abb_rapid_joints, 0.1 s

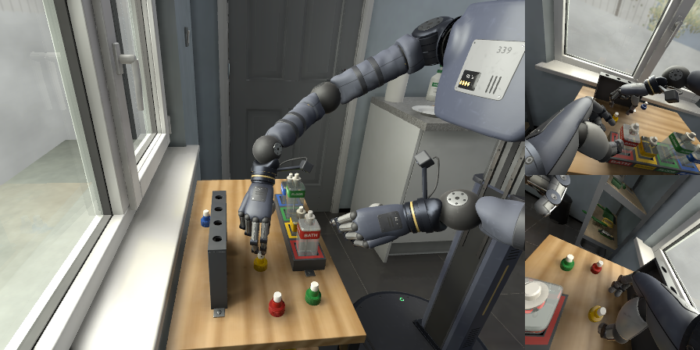R joints 57 19 -77 61 82 -43 -31, 605 -26 88, -2 1 -100, 46 89 0, 57, tips 15 11 124, 24 83 126, 6 83 125, -10 40 66, -21 39 60. L joints 28 52 -72 120 -12 -34 132, 447 55 179, 16 -80 -57, -98 -20 0, 16, tips 15 -25 124, 15 -69 125, 6 -43 74, -10 -40 66, -22 -39 60. Torso joints 777. Camera 776 546 556, -25 -86 -44, -97 26 3
T_ROB_R: MoveAbsJ [56.9,19.1,-77.2,60.8,82.0,-42.7,-31.1], vmax, fine, tool0;
T_ROB_R: g_MoveTo 57.5;
T_ROB_R: Set_thumb [14.9,10.6,124.2];
T_ROB_R: Set_index [23.9,83.0,125.7];
T_ROB_R: Set_middle [6.2,83.2,125.5];
T_ROB_R: Set_ring [-9.6,40.0,65.5];
T_ROB_R: Set_little [-21.5,39.2,59.6];
T_ROB_L: MoveAbsJ [28.1,51.7,-72.2,120.2,-12.4,-33.7,131.7], vmax, fine, tool0;
T_ROB_L: g_MoveTo 15.5;
T_ROB_L: Set_thumb [15.2,-25.4,124.4];
T_ROB_L: Set_index [14.8,-68.6,125.5];
T_ROB_L: Set_middle [6.5,-43.1,73.6];
T_ROB_L: Set_ring [-10.0,-40.3,66.1];
T_ROB_L: Set_little [-21.6,-39.3,59.6];
Set_torso [777.1];

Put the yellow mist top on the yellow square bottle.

T_ROB_R: MoveAbsJ [56.4,17.6,-77.0,58.3,82.8,-42.4,-36.0], vmax, fine, tool0;
T_ROB_R: g_MoveTo 57.6;
T_ROB_R: Set_thumb [15.1,10.1,124.2];
T_ROB_R: Set_index [23.9,82.7,125.7];
T_ROB_R: Set_middle [6.2,83.4,125.5];
T_ROB_R: Set_ring [-9.6,40.0,65.6];
T_ROB_R: Set_little [-21.3,39.3,59.7];
T_ROB_L: g_MoveTo 15.2;
T_ROB_L: Set_thumb [15.2,-25.1,124.4];
T_ROB_L: Set_index [14.8,-67.6,125.4];
T_ROB_L: Set_middle [6.4,-43.5,73.7];
T_ROB_L: Set_ring [-10.0,-40.4,66.0];
T_ROB_L: Set_little [-20.9,-39.3,58.9];
